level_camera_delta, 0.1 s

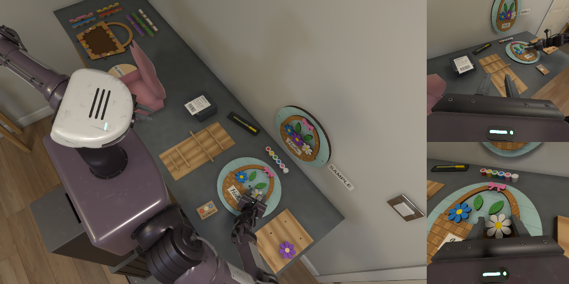R 249 1179 370, 40 58 71, 87 0 -49, 59. L -224 955 635, 86 51 -1, -1 0 -100, 30. Base. Camera 2063, 4 88 47, 100 -4 0

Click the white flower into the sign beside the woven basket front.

R500500500498500501489 L502500502500500500500 B500500500
